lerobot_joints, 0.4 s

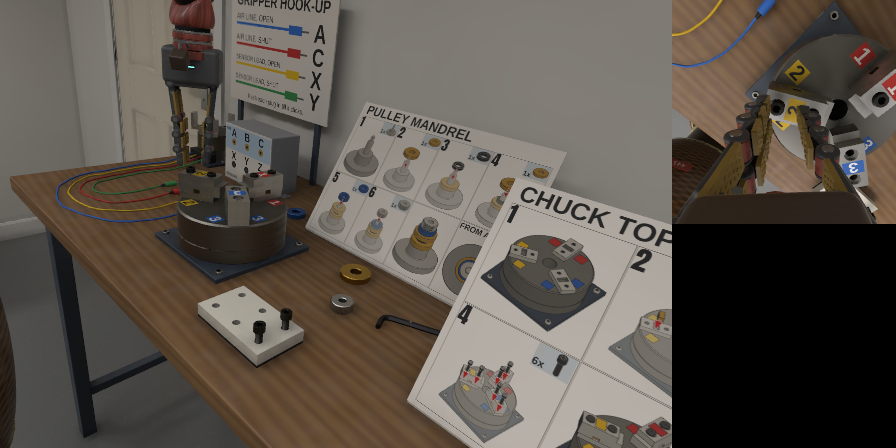R joints 18 4 32 99 0 45 -43, 509 -160 169, -1 0 -100, 42 -91 0, 26. Torso joints 253. Camera -149 -656 408, 87 28 -41, 35 -93 11
{"j1.pos": 18.5, "j2.pos": 4.0, "j3.pos": 32.2, "j4.pos": 99.0, "j5.pos": -0.3, "j6.pos": 44.9, "j7.pos": -43.2, "grip.pos": 20, "t1.pos": 252.7}

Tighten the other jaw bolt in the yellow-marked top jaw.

{"j1.pos": 17.8, "j2.pos": 4.2, "j3.pos": 32.6, "j4.pos": 99.4, "j5.pos": 0.0, "j6.pos": 44.1, "j7.pos": -96.3, "grip.pos": 20, "t1.pos": 252.7}
